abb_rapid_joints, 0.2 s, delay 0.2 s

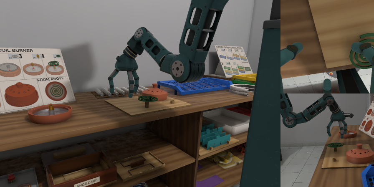R joints 12 8 113 27 -90 143, 460 -30 92, 1 0 -100, -84 -54 -1, 107, tips 0 -62 152, 54 31 153, -53 31 153. Torso joints 636. Camera -159 572 274, 65 -73 -22, -74 -67 3
MoveAbsJ [12.2,8.3,112.8,27.3,-90.0,142.5], vmax, fine, tool0;
g_MoveTo 107.3;
Set_thumb [0.0,-62.3,152.3];
Set_index [53.8,31.0,152.6];
Set_middle [-53.2,30.7,152.6];
Set_torso [635.5];

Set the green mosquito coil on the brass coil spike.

MoveAbsJ [28.3,5.8,114.1,33.4,-95.4,131.7], vmax, fine, tool0;
g_MoveTo 107.6;
Set_thumb [0.0,-61.9,152.3];
Set_index [54.4,30.7,152.5];
Set_middle [-53.6,30.9,152.6];
